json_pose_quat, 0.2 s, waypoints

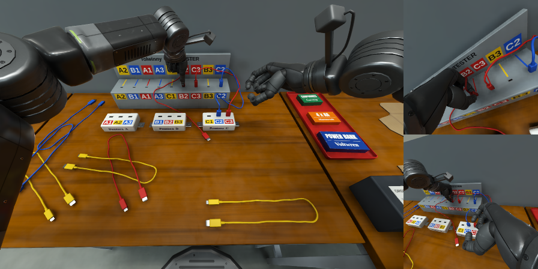R 534 -118 190, 4 70 -71, 100 -5 0, 15, tips 17 26 106, 17 68 107, 6 43 74, -10 40 66, -21 39 60. L 735 72 115, 1 -1 -100, -99 -13 -1, 0, tips 14 -38 124, 16 -56 126, 6 -45 63, -10 -43 56, -22 -42 51. Base. Head 0 36. Camera 201 -2 423, 64 0 -76, 0 -100 0
{"right": {"position": [0.534, -0.118, 0.190], "rotation": [0.262, -0.670, -0.636, -0.278], "gripper": 0.015, "thumb": [0.017, 0.026, 0.106], "index": [0.017, 0.068, 0.107], "middle": [0.006, 0.043, 0.074], "ring": [-0.010, 0.040, 0.066], "little": [-0.021, 0.039, 0.060]}, "left": {"position": [0.735, 0.072, 0.115], "rotation": [0.001, -0.752, 0.660, -0.005], "gripper": 0.000, "thumb": [0.014, -0.038, 0.124], "index": [0.016, -0.056, 0.126], "middle": [0.006, -0.045, 0.063], "ring": [-0.010, -0.043, 0.056], "little": [-0.022, -0.042, 0.051]}, "base": [0.000, 0.000, 0.000], "head": [0.000, 0.627]}

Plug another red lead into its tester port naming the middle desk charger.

{"right": {"thumb": [0.017, 0.025, 0.106], "middle": [0.006, 0.043, 0.075], "little": [-0.021, 0.039, 0.059]}, "left": {"position": [0.737, 0.074, 0.108], "rotation": [-0.003, -0.744, 0.668, -0.001], "gripper": 0.001, "thumb": [0.017, -0.053, 0.119], "index": [0.019, -0.040, 0.120]}, "head": [-0.003, 0.627]}
